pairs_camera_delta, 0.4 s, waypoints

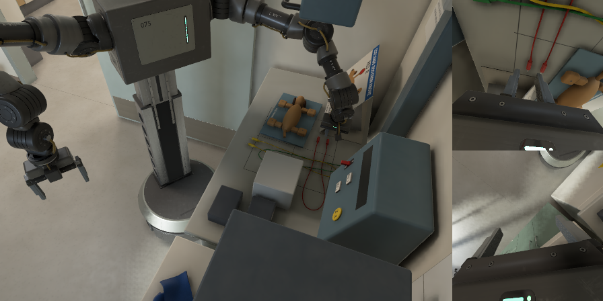R -465 102 898, -1 66 75, 86 -39 35, 110. L 453 -68 1339, 12 43 90, -92 -28 26, 32. Base. Camera 1873, 1 -66 -75

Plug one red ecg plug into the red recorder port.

R: position x=-1 y=+1 z=+0 | L: position x=+4 y=-3 z=+15 rotation rx=-1.0 ry=-2.3 rz=-0.3 | base forward=+0 left=+0 turn_left=+0.0
